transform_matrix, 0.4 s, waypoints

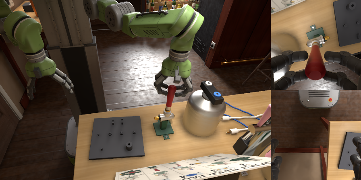R 343 -40 197, 0 0 -100, 0 100 0, 126, tips 18 -74 147, 18 74 147, -18 74 147, -18 -74 147. L 472 407 225, 0 0 -100, -38 -93 0, 24, tips 19 20 130, 18 -20 131, -18 -19 130, -18 20 130. Base. Camera 888 189 644, -73 15 -67, 20 98 0
right matrix: -1.000 0.000 -0.002 0.343 0.000 1.000 -0.002 -0.040 0.002 -0.002 -1.000 0.197; gripper: 0.126; thumb: 0.018 -0.074 0.147; index: 0.018 0.074 0.147; middle: -0.018 0.074 0.147; ring: -0.018 -0.074 0.147
left matrix: 0.926 -0.378 0.001 0.472 -0.378 -0.926 -0.002 0.407 0.002 0.002 -1.000 0.225; gripper: 0.024; thumb: 0.019 0.020 0.130; index: 0.018 -0.020 0.131; middle: -0.018 -0.019 0.130; ring: -0.018 0.020 0.130
base: 0.000 0.000 0.000

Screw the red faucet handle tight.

right matrix: -1.000 0.000 -0.003 0.343 0.000 1.000 -0.001 -0.040 0.003 -0.001 -1.000 0.197
left matrix: 0.903 0.430 0.001 0.472 0.430 -0.903 -0.004 0.407 -0.001 0.004 -1.000 0.226; thumb: 0.019 0.020 0.131
